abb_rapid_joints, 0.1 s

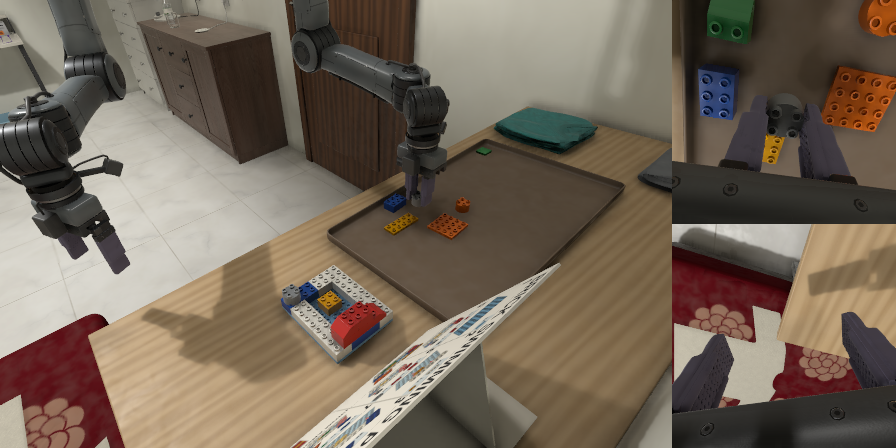R joints 9 -2 -6 87 -8 -97 45, 482 -179 139, 0 0 -100, 50 87 -1, 94. L joints -9 -4 40 95 -34 -85 -58, 303 433 59, 0 0 -100, 79 61 0, 30. Torso joints 582. Base. Camera 1018 210 560, -79 3 -61, 10 99 -7
T_ROB_R: MoveAbsJ [9.4,-1.9,-6.5,87.3,-8.1,-97.2,44.7], vmax, fine, tool0;
T_ROB_R: g_MoveTo 94.0;
T_ROB_L: MoveAbsJ [-8.8,-3.6,39.6,95.0,-34.3,-85.2,-57.6], vmax, fine, tool0;
T_ROB_L: g_MoveTo 29.8;
Set_torso [582.1];
Set_base [0.0,0.0,0.0];

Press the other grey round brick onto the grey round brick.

T_ROB_L: MoveAbsJ [-7.9,-3.3,30.8,96.5,-31.2,-87.8,-52.4], vmax, fine, tool0;
T_ROB_L: g_MoveTo 20.0;
Set_base [0.1,0.0,0.0];
